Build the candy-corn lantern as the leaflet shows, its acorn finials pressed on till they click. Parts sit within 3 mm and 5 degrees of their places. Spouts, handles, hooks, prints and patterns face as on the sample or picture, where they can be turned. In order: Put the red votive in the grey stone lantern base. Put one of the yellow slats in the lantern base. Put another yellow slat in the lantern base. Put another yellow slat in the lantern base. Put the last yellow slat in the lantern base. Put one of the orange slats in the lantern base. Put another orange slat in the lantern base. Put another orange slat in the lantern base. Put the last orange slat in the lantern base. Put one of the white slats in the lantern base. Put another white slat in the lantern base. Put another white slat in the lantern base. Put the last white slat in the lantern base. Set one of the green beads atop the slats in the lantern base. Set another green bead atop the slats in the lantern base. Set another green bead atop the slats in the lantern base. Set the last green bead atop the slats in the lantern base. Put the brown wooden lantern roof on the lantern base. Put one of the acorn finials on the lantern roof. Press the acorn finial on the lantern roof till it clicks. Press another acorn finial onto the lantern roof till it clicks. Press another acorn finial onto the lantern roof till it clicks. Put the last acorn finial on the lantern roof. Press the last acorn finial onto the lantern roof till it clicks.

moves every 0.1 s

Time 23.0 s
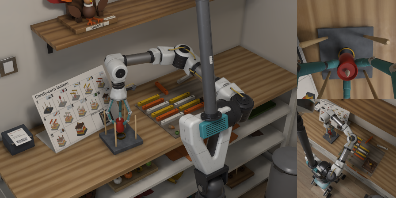C535 R465840690500600500499500400033t500478698i520512699m480512699e541776735

hold
R500500499
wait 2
R500501499
R500503499
R500505499
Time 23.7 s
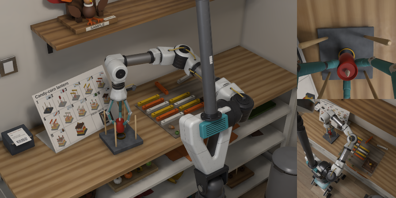C535 R465841690500600500499500400033t500478698i520512699m480512699e541776735

R500506499499500500500t500522494
R501506499
R501507499
R500507499
R500507499
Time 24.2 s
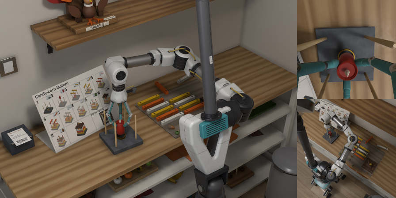C535 R465844690500600499499499400033t500478698i520512699m480512699e541778736

R500507499
R500507500
R500507499
R500507499
R500507499
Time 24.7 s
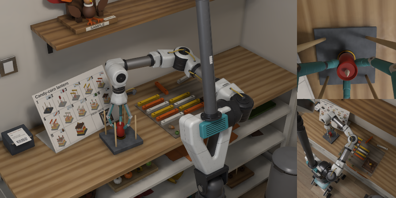C535 R465847690500600499499499400033t500478698i520512699m480512699e541780737

R500506499
R500506499
R500506499
R500507499
R500507499
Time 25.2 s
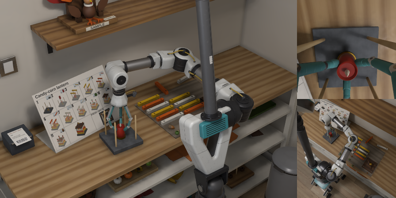C535 R465850690500600499499499400033t500478698i520512699m480512699e541781737

R500506498
hold
R500499499
hold
hold
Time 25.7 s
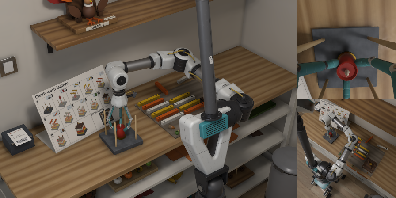C535 R465850690500600499499499400033t500478698i520512699m480512699e541782737

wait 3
Rt500514496i478488492m521489493
Rt500502499i496498499m504498499
Rt500499500i501500500m499500500
Rt500499500i501501500m499501500
Rt500498500i501501500m499501500
Rt500498500i502501500m499501500
Rt500497500i503501500m497502500
Ri502501500m498501500
Rt500498500i502501500m498501500
Rt500498500
Rm499501500
Rt500498501
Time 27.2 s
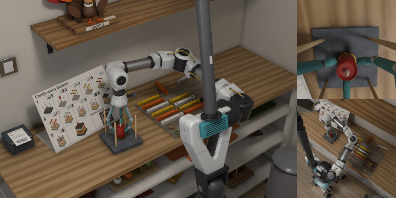C535 R465850690500600499499499400047t500469700i526515699m474515699e541782737

hold
hold
Rm499500500
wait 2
R500484498t500505500i497498501m503498501
R499467498
R499446498t500505500i496498500m504498500
R501435499500499500500t500503499i496498499m504498499
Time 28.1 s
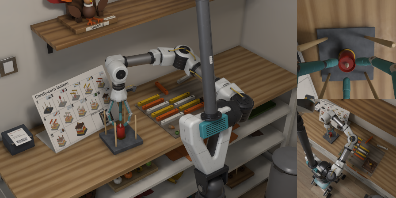C535 R465842690500600499499499400040t500474700i523513700m477514700e541778736

R507436503500497500500t500512497i485492496m514492496
R516446510500495500500t500504499i496497499m504497499
R532466522500492499500t500510497i487493496m513492496
R546485533500491499500t500493502i508504502m493504502
R557502542500489500500i507504502
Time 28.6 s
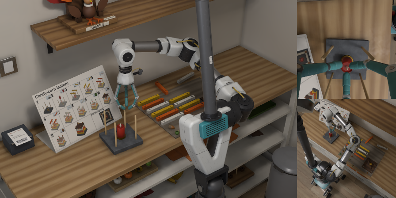C535 R473823696500600499506499400015t500484697i511506697m488507697e550769739

R563512547500489500500
R564517550500488500500m497502501
R563519551500488499500
R560520553501488499500
R558520555501488499500
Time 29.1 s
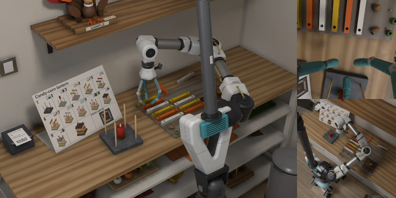C535 R501830720499600499524499403035t500476699i520512699m479512699e577777755

R556520557501488499500
R555520559500488499500
R553520560500488499500
R551520562501488499500
R549519564501488499500
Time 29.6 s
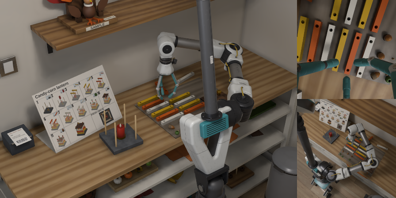C535 R522839745500600499540499408035t500476699i520512699m479512699e605787761

R547519565501488499500e556516497
R545520566501488499500e550515495
R542522566501488500500e543515494
R536526559501489500500e535515494
R529530548501490500500
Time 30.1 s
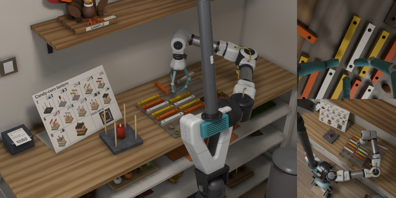C535 R539848771500600499554499416035t500476699i520512699m479512699e624793759

R520531532501492500500
R511527518501494500500
R505518507
hold
hold
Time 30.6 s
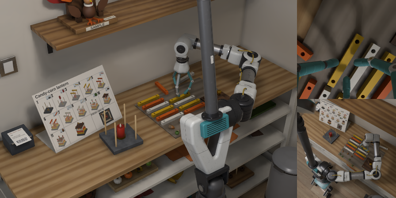C535 R544857778500600500560500420035t500476699i520512699m479512699e629797758

hold
hold
R500507499
R499514500
R500520500
R499519499
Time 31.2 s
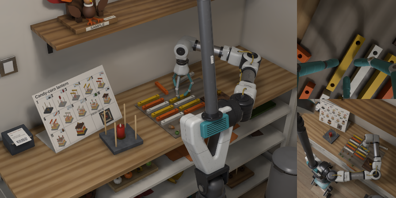C535 R544861778500600500560500420035t500476699i520512699m479512699e630799759

R500513498
hold
hold
Rt500503500i498499500m502499500
R499499499t500508500i493496500m507496500
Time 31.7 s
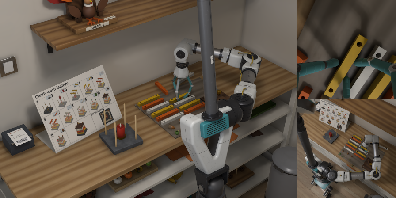C535 R544865778500600500560500420034t500476699i520511699m479512699e630800758

Rt500504499i496498499m505497499
Rt500517494i479488492m522487492
Rt500532486i462477479m538477479
Rt500543479i453471470m546471470
Rt500543479i466472477m534472477
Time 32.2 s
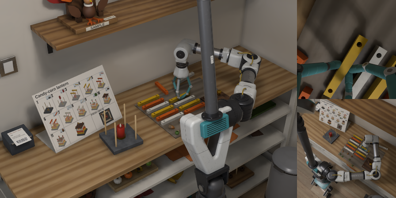C535 R543865778500600500560500420010t500483698i503508695m496508695e630801758

Rt500542480i462472473m539472472
Rt500541481i462471473m539471473
hold
hold
R500485499
R500470496
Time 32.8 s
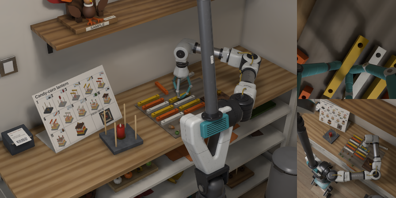C535 R543864778500600500560500420010t500484697i503509695m496508695e630800758

R497454486
R494446472
R490448454500501499500e491479501
R487455439500502499500e489479501
R483462429
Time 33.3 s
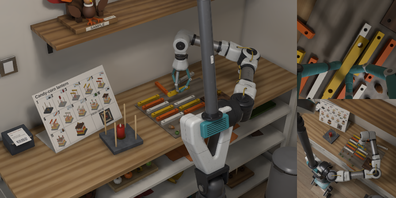C535 R540844763500600500559500419010t500484697i503509695m496508695e627793759

R478467426500502500500
R472470426e467472502
R467473427499502500500e459469501
R460474430e449467499
R454475434499502500500
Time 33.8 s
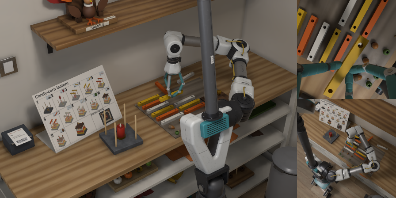C535 R529833737500600501557500418010t500484697i503509695m496508695e612781760

R446477439
R441479444499502500500
R435482449
R431484454500502500500
R427486460
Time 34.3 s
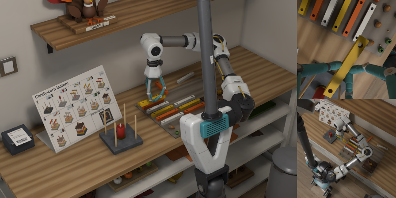C535 R505826715501600500555499417010t500484697i503509695m496508695e581771755

R424488465500502500500
R422490471
R422492475500502501500
R426494481
R433496485
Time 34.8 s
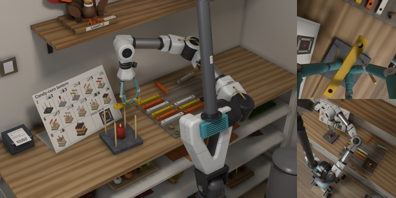C535 R471822703502600500553499415010t500484697i503509695m496508695e552767740

R447497490
R461498493501501502500
R477498496
hold
R496499499
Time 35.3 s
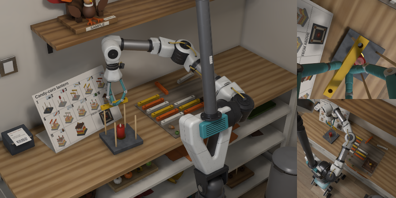C535 R459821701501600500552500415010t500484697i503509695m496508695e540767731

hold
R499499499500500500500
hold
hold
hold
R501503498500499500500
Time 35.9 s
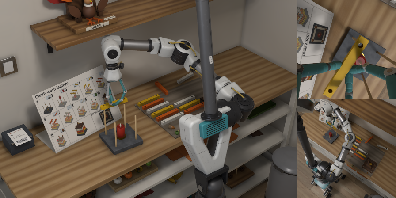C535 R458821701500600500552500415010t500484697i503509695m496508695e540767730

R502507498499497501500
R502510498
R501511499
R500516498
R500525498
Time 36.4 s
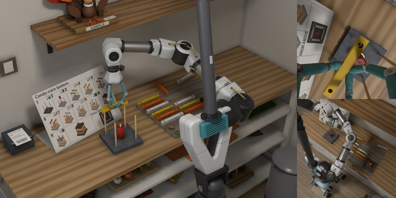C535 R459825701499600499555500416010t500484697i503509695m496508695e541770732

R500537499
R500547499
R500553499
R500555498
R500554498
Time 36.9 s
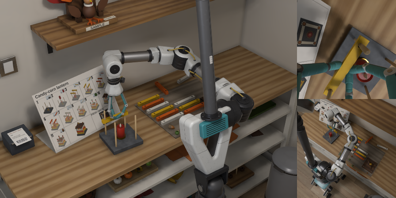C535 R459841701500600499554499416010t500484697i503509695m496508695e541779736

R500551498t500531487i470477482m531478481
R500542499t500511496i489492495m511492495
R500531499t500499500i501500500m499500500
R500518499t500499500i501501500m499501500
Rt500499500i501501500m499501500
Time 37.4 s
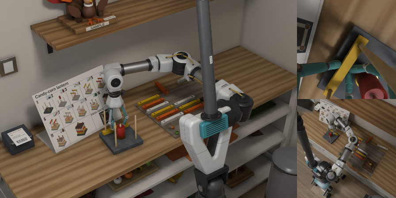C535 R459860701500600499554499416015t500481698i504510695m494510696e540787738

Rt500499500i501500500m499500500
R500500498t500497500i502501500m498501500
hold
R500499498
Rt500499501i508501502m493501502
Ri511501503m490501502
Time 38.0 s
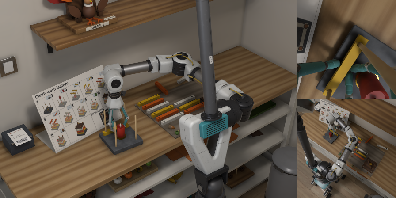C535 R459861701500600499554499416021t500478698i508511696m491511697e540788738

Rt500499501i511501503m490501502
Rt500499501i507500502
Rm497500501
Rm498500501
R500492499i501500500
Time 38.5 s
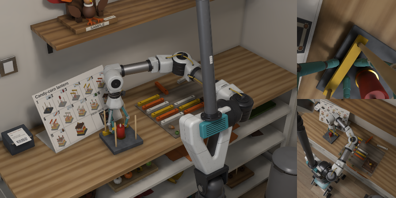C535 R459861701500600499554499416034t500477699i520512699m480512699e540788738

R500478499e499487497
R500459499t500499500
R500441499
R500429498
R500425498
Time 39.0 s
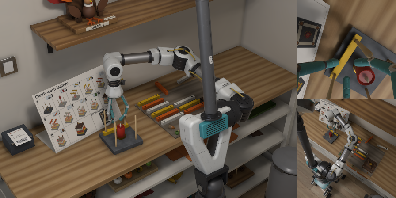C535 R459841701499600499554500416035t500476699i520512699m480512699e541778736

R500430502
R500441510
R500458527501499500500
R500474546
R504490563
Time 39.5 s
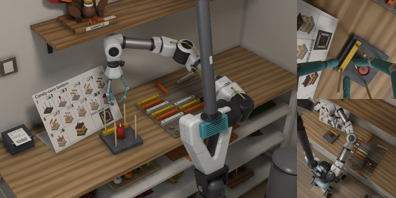C535 R458822711499600500555500417035t500476699i520512699m480512699e543768733

R509501573500498499500
R516510575
R523518573501498500500
R530525569
R536530565501498500500
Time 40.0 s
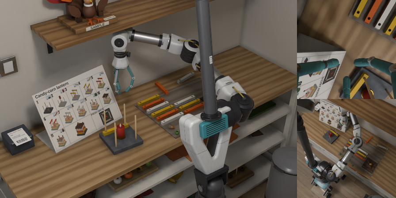C535 R466828741500600500557500418035t500476699i520512699m480512699e553773743

R541535559
R545538553
R548542548501499500500
R551543543501498500500
R550543538
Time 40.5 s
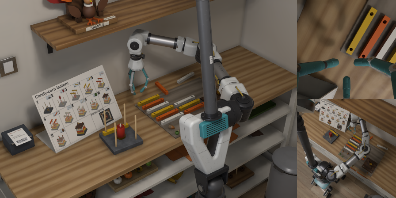C535 R485844762499600500559500419035t500476699i520512699m480512699e572782755

R547540531500498499500
R539534524
R531527517
R520518511
R511509505
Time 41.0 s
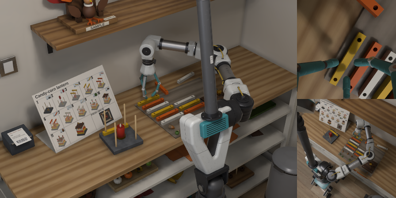C535 R498856771500600500560500420035t500476699i520512699m480512699e587789760

hold
hold
hold
R500506498
R501514498
R501519498e502508501
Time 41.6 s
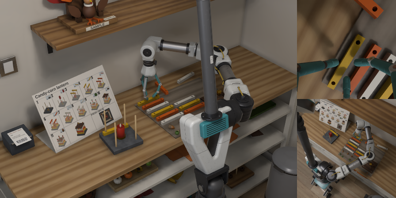C535 R500859772500600500560500420035t500476699i520512699m480512699e588791761

R501519499
R500513499
hold
hold
Rt500503500i498499500m502499500
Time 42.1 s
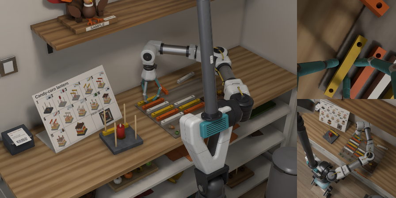C535 R500865772500600500560500420035t500476699i520512699m480512699e588792761

Rt500508500i493496500m507496500
Rt500501500i499499500m501499500
Rt500511496i485491495m515491495
Rt500527489i467481484m533480484
Rt500542480i451472470m549471470
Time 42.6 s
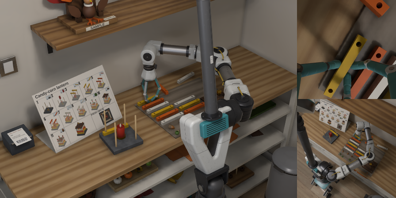C535 R500865772500600500560500420012t500482698i506508696m494508696e588792761

Rt500542480i459472472m541472472
Rt500542480
hold
hold
R500485498501498500500m539471472
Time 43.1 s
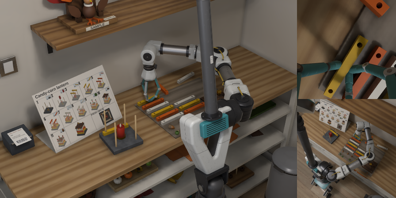C535 R500865772500600500560500420010t500484697i503508695m496508695e588792761

R500472497501495500500
R500460492500485500500
R500456486500475500500
R499458477500468500500
R498462469500464500500
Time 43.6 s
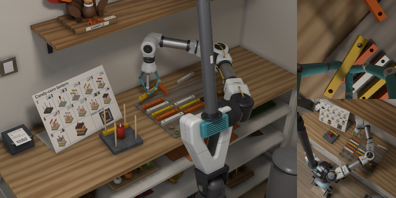C535 R500851768500600500577500436010t500484697i503508695m496508695e589786760

R498467463500463500500
R497471459500463500500
R497474456500463500500
R497476454500463499500
R496477454500463499500
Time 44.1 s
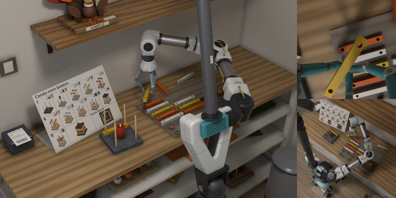C535 R499839751500600501599500488010t500484697i503508695m496508695e587782759

R495478454500463500500e489491496
R493478454499463500500e487490495
R492479454499463500500
R491480454499462500500
R489480454500462500500
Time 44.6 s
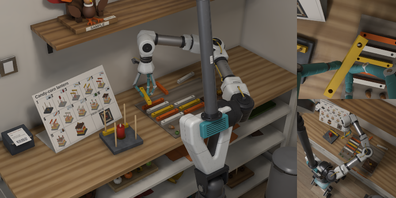C535 R496831733500600500592500539010t500484697i503508695m496508695e580777756

R488480454500463500500
R487481454500463500500e477481487
R486482454500463500500e478480486
R485483455500463500500e476482485
R483483455499463500500
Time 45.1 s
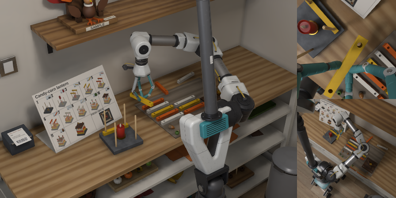C535 R490823714500600500560500580010t500484697i503508695m496508695e570770751

R482484456499463500500
R480484456500463500500e472484480
R480485456500463500500e473482478
R478485456500463501500
R477487456500463500500
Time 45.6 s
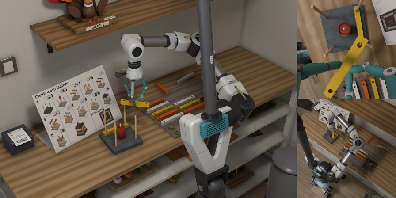C535 R483818699500600500517500599010t500484697i503508695m496508695e558764742

R476489457500462500500
R475492458500463500500
R477499460500464501500
R480508465500467501500
R486515475500472501500
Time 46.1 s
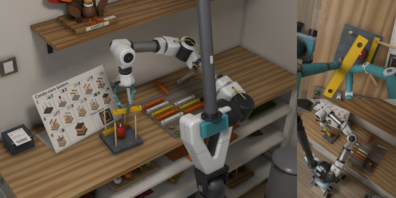C535 R473817682500600500462500593010t500484697i503508695m496508695e544765733

R491517485500478500500
R496513492
R498507496500493500500
hold
hold
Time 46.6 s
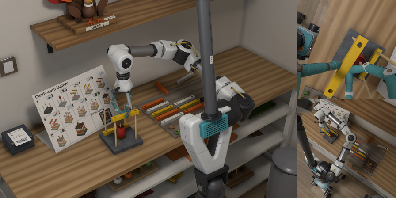C535 R472821679500600500448500585010t500484697i503508695m496508695e541768731

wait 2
R500503499501500499500
R499507499
R499511499501499499500
R499515498
R500523498
